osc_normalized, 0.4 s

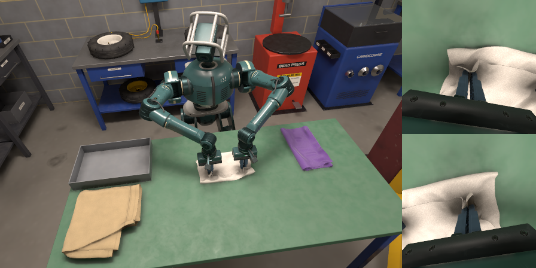R 495 -101 835, 1 1 -100, -6 -100 -1, 3. L 502 69 836, 0 0 -100, -7 -100 0, 7. Base. Camera 1258 -248 1823, -72 11 -69, 19 98 -5

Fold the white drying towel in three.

[0.002, -0.005, 0.068, 0.000, 0.000, 0.000, 1.00, 0.003, 0.004, 0.069, 0.004, -0.003, -0.001, 1.00, 0.000, 0.000, 0.000]
